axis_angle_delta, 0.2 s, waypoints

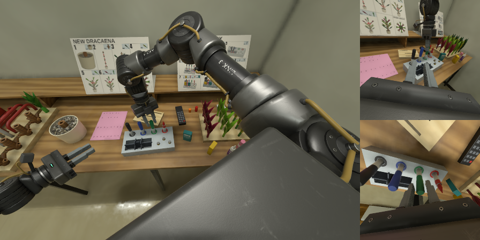R 528 -124 132, -26 -2 -96, 9 -100 0, 29. L 486 145 196, 34 -92 -21, -94 -35 0, 19. Base. Head -32 52. Camera 114 -39 658, 52 -33 -79, -53 -85 0

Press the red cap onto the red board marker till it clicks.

right position: 0.0 0.0 1.5; rotation: 0.04 -1.00 -0.01 0.3
left position: 0.0 0.0 -0.1; rotation: 0.46 0.71 -0.53 0.5
base: 0.0 0.0 0.0
